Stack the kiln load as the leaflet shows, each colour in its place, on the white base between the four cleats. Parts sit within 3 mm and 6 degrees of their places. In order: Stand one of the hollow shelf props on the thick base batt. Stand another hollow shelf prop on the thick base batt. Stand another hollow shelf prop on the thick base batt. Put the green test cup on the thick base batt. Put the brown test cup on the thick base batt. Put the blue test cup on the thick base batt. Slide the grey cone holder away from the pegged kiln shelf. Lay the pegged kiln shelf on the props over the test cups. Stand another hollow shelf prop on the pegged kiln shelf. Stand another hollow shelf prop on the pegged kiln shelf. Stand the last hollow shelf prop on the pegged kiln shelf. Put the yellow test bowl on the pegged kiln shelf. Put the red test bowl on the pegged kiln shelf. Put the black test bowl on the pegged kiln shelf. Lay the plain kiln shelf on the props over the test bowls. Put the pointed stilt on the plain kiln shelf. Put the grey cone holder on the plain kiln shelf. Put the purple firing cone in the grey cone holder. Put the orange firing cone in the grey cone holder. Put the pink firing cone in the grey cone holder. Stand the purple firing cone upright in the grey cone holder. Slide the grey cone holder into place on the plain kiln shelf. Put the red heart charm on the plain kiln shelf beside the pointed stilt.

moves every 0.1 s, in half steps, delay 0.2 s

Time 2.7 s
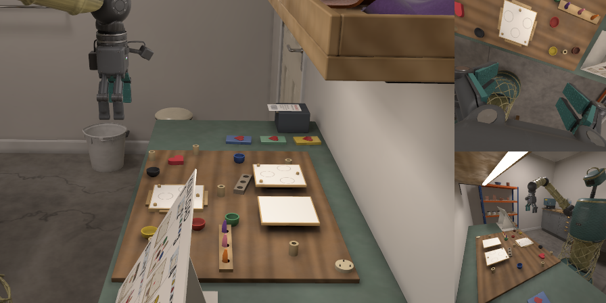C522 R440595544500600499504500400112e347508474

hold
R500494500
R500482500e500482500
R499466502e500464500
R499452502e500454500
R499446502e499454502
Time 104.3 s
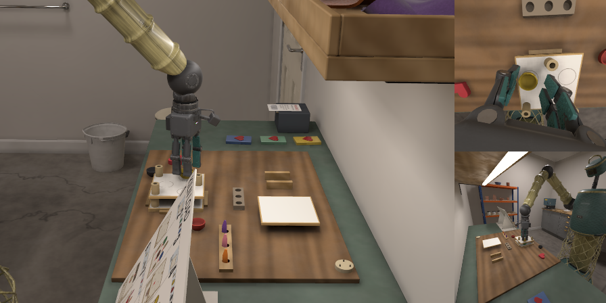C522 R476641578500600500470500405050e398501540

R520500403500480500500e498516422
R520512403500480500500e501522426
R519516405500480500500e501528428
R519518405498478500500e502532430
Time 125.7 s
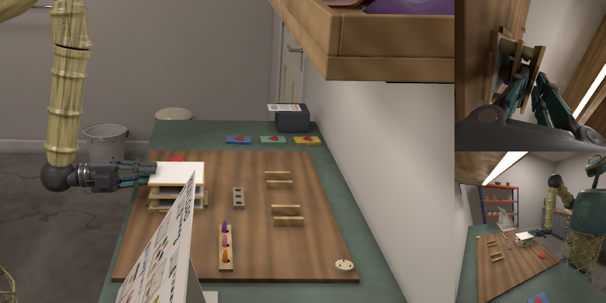C522 R453645569600498503498400499017e408527579

R476456493503498503500e480450486
R505428485508498508500e463406472
R534430463520494522500e452380437
R555454444529490536504e449380399
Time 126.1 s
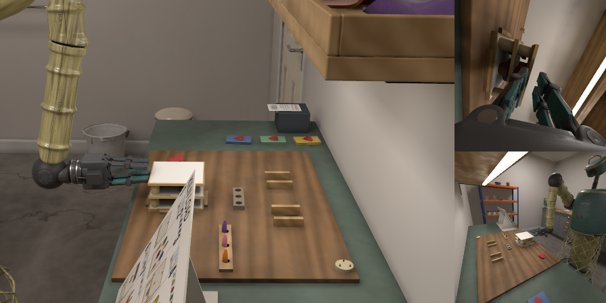C522 R449639568600500504500400497021e403516577

R566484431535490543500e455402371
R571504426538494547503
R572516423536498547500
R572518423534502547503
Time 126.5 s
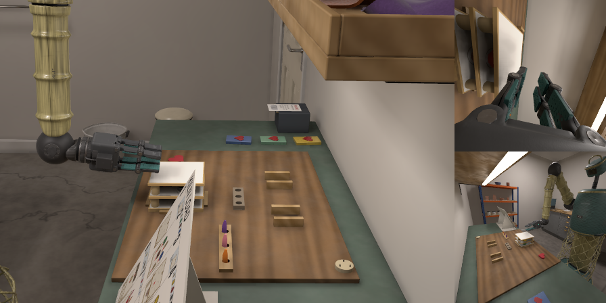C522 R461632556596524512526406477027e394496552

R570518424532506548500
R570518422531510546504
R572518421529516546500
R572520421526520547503
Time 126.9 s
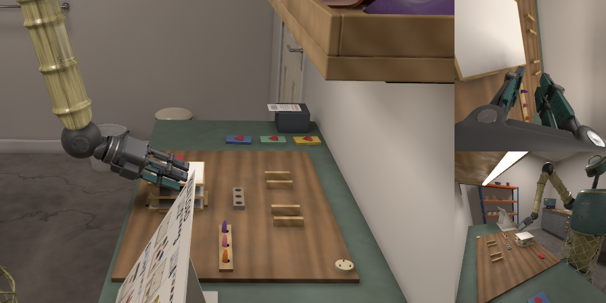C522 R477636540584551519553429455034e388492521

R569518426522526548500
R567518427518530549506
R563516429513532548500
R562516432512534549500
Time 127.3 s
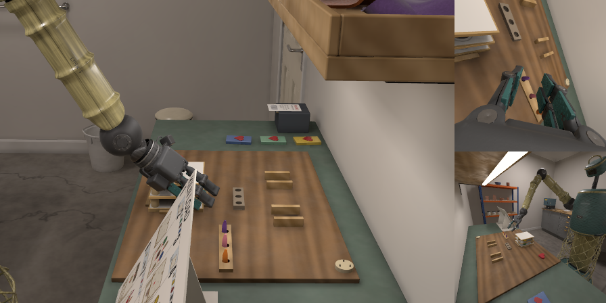C522 R492640524565574517563460434042e385501497

R559514437507536548500e546550520
R556516440503536549505
R553514444499536548500
R551516447497536546500
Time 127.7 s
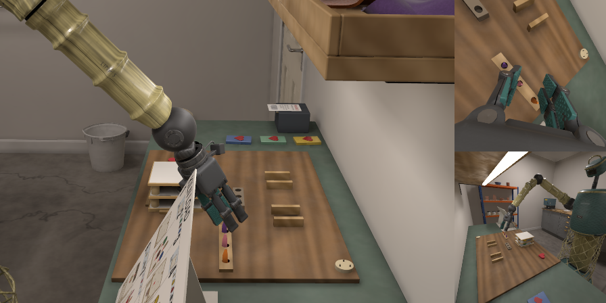C522 R506643508538592510553487416048e394513498

R546518452495536540500
R538520460496530534500
R523516474495520522500
R511512487496510511500
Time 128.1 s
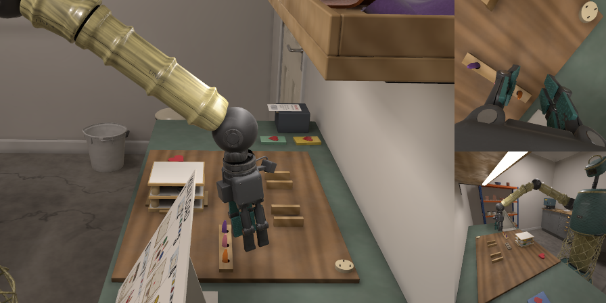C522 R516647497508600502531500405050e408533508

R503504497
hold
hold
hold
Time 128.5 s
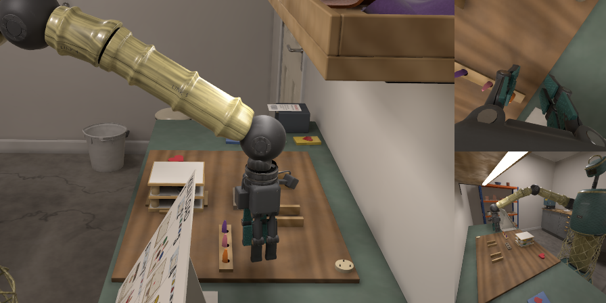C522 R519649494500600501525500403050e411540510

hold
B507500500
B518500500
B531500500
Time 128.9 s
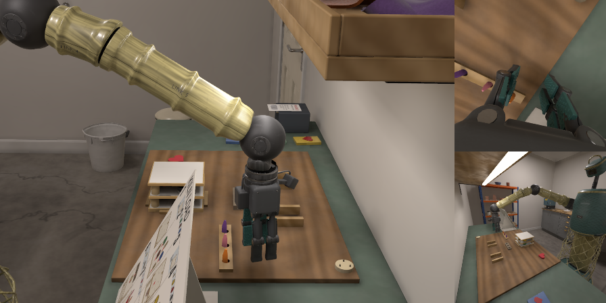C522 R519649494501600500525500403050e412540511

B542500500
B549500500
B551500500
B550500500
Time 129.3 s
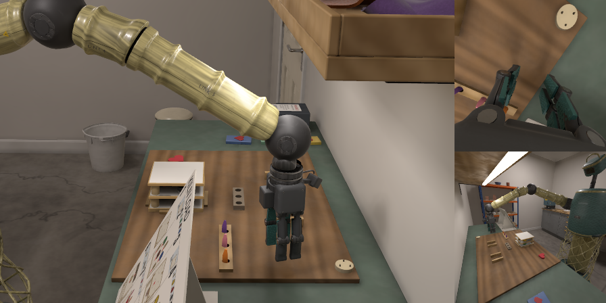C522 R534649495501600500525500403050e423539511

B546500501
B538500501
B526500500
B513500500
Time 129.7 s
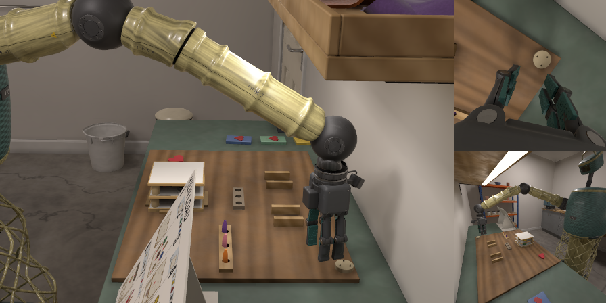C522 R556650496500600500525500403050e448540512

hold
hold
hold
hold
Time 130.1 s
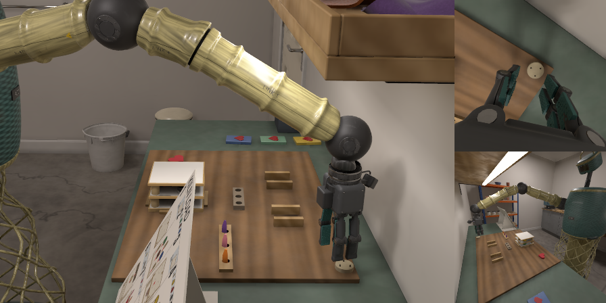C522 R559649496501600500525500403050e451540512

hold
hold
hold
hold
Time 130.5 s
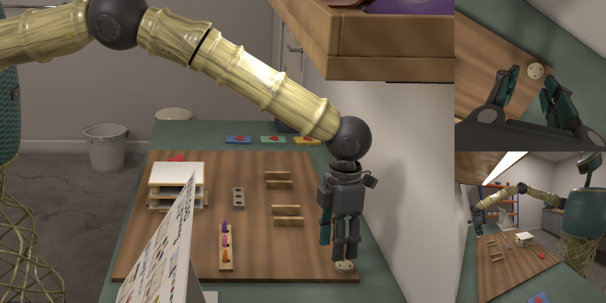C522 R559649496501600500525500403050e451540512

hold
R512502499
R522504497
R520508499
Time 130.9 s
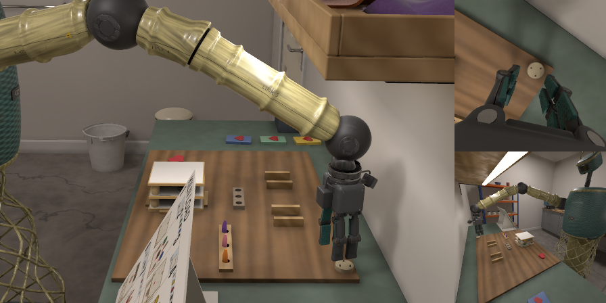C522 R559649496501600500525500403050e451540512

R514506499
hold
R502498500500502500500
hold
